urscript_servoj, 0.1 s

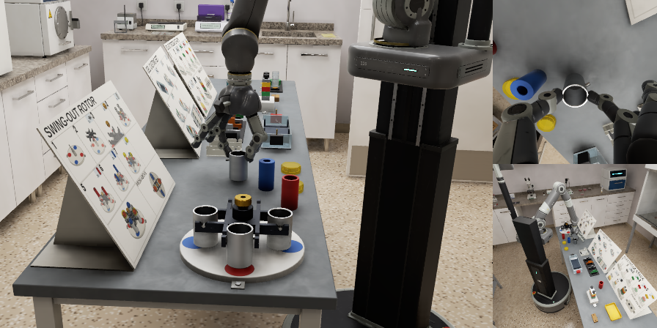R joints 31 39 -4 126 4 18 35, 401 -238 79, -1 0 -100, 14 -99 0, 40, tips 0 -32 175, 30 116 164, 0 31 177, -30 117 163. Torso joints 914. Base. Camera 1376 660 519, -70 -63 -34, -67 74 2
servoj([0.5460, 0.6840, -0.0660, 2.1913, 0.0627, 0.3186, 0.6116])
rq_move(188)
set_thumb([0.000, -0.032, 0.175])
set_index([0.030, 0.116, 0.164])
set_middle([0.000, 0.031, 0.177])
set_ring([-0.030, 0.117, 0.163])
set_torso([0.914])
set_base([0.000, 0.000, 0.0000])

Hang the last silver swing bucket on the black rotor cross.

servoj([0.5335, 0.6313, -0.0726, 2.2022, 0.0348, 0.3664, 0.6207])
rq_move(213)
set_thumb([0.000, -0.001, 0.163])
set_index([0.030, 0.109, 0.169])
set_middle([0.000, -0.017, 0.155])
set_ring([-0.030, 0.109, 0.169])
set_base([0.000, 0.000, 0.0003])
